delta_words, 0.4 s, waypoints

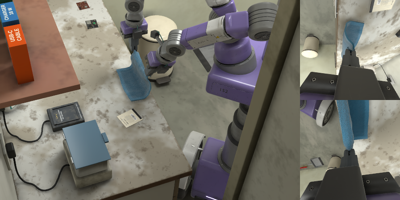R -23 1203 1390, -1 100 3, -93 0 -37, 3. L 38 1198 1245, -39 88 28, -89 -28 -37, 2. Camera 2164, 3 74 68, 100 -4 0

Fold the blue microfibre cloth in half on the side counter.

R right 26 down 30 away 12 tipaway 0 open 1 L right 26 down 30 away 12 tipaway 0 open 1
